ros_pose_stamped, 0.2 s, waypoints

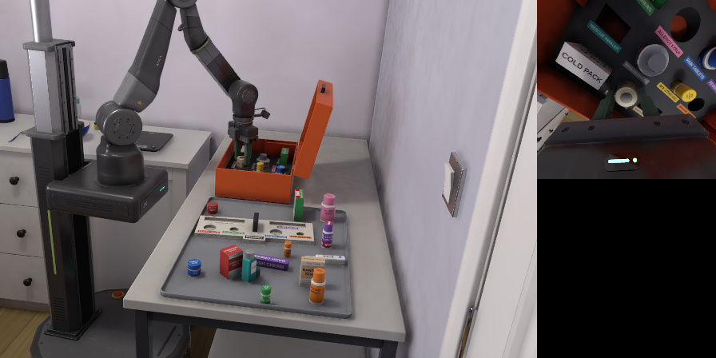R 401 207 897, 2 1 -100, 77 -63 1, 43. Camera 800 -1412 1511, -17 91 -38, 98 21 6
pose: {position: {x: 0.4009, y: 0.2074, z: 0.8969}, orientation: {x: -0.903, y: -0.429, z: -0.011, w: 0.002}}
gripper: {position: 0.0435}

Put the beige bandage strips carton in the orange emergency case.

pose: {position: {x: 0.4047, y: 0.1990, z: 0.9313}, orientation: {x: -0.903, y: -0.429, z: -0.012, w: 0.003}}
gripper: {position: 0.0395}
